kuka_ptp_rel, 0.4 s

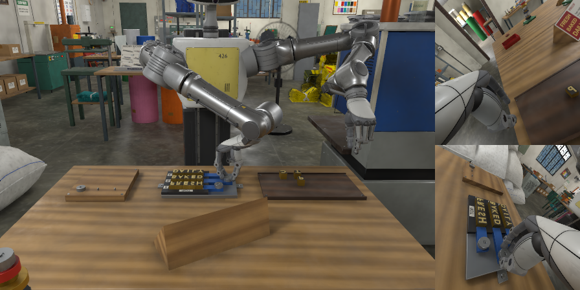R joints 93 16 -103 57 -64 104 10, 562 -9 40, -1 -2 -100, -72 -69 2, 17, tips 16 34 134, 26 66 135, 7 68 134, -11 47 60. L joints 81 91 -98 126 51 -43 68, 604 373 132, 0 -1 -100, -100 9 0, 14, tips 15 -29 134, 16 -73 136, 7 -47 80, -11 -43 71. Torso joints 655. Base. Camera 1478 -184 478, -93 14 -34, 15 99 0

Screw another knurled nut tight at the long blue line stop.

R: PTP_REL {A1 -7.02, A2 9.69, A3 6.00, A4 3.49, A5 15.25, A6 -13.80, A7 39.60}
R: GRIP(2.3)
R: SET_middle({middle_x 0.3, middle_y 1.0, middle_z -0.4})
L: PTP_REL {A1 0.10, A2 0.14, A3 0.01, A4 0.04, A5 0.19, A6 0.04, A7 -0.16}
SET_torso({t1 -1.0})
